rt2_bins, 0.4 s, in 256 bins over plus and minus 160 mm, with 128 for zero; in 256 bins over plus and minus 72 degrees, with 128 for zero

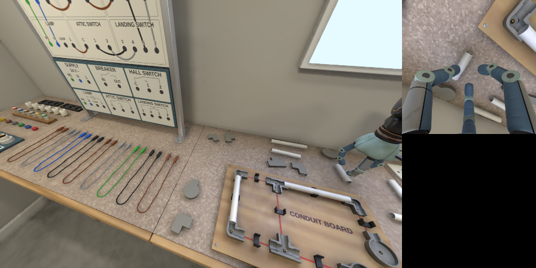R 469 -276 66, 0 -1 -100, 5 100 -1, 37, tips 0 -26 147, 23 13 146, -22 13 147. Base. Camera 87 224 483, 75 12 -65, 16 -99 0

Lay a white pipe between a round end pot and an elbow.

0 128 125 99 128 128 127 168 128 123 129 132 130 128 124 130 128 128 128 128
